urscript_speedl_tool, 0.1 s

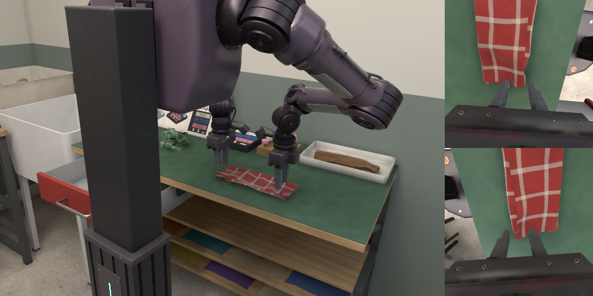R 199 527 1015, 3 100 4, 55 -5 83, 35. L 10 528 1140, 3 100 4, -55 5 -83, 36. Base. Camera 1404, 1 38 92, 100 -2 0

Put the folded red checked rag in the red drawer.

speedl(in_tool([0.001, -0.007, 0.077, 0.00, 0.00, 0.00]), a=5) # right
rq_move(173) # right
speedl(in_tool([-0.001, -0.004, 0.070, 0.00, 0.00, 0.00]), a=5) # left
rq_move(172) # left
set_base([0.000, 0.000, 0.00])
